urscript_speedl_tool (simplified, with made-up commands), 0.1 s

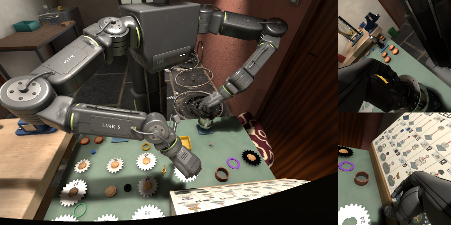R 69 472 259, 13 98 16, 78 0 -62, 10, tips 13 23 105, 13 55 105, 5 37 62, -9 34 55, -18 33 50. L 179 482 547, 0 100 1, 100 0 3, 29, tips 13 -18 104, 20 -58 105, 5 -60 106, -9 -35 47, -18 -35 43. Base. Camera 1404, 0 66 75, 100 0 0

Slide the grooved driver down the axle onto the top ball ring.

right: speedl(in_tool([0.000, 0.000, 0.000, 0.00, 0.00, 0.00]), a=5)
right: rq_move(222)
right: set_thumb([0.000, 0.000, 0.000])
right: set_index([0.000, 0.000, 0.000])
right: set_middle([0.000, 0.000, 0.000])
right: set_ring([0.000, 0.000, 0.000])
right: set_little([0.000, 0.000, 0.000])
left: speedl(in_tool([0.000, 0.000, 0.000, 0.00, 0.00, 0.00]), a=5)
left: rq_move(210)
left: set_thumb([0.000, 0.000, 0.000])
left: set_index([0.000, 0.000, 0.000])
left: set_middle([0.000, 0.000, 0.000])
left: set_ring([0.000, 0.000, 0.000])
left: set_little([0.000, 0.000, 0.000])
set_base([0.000, 0.000, 0.00])
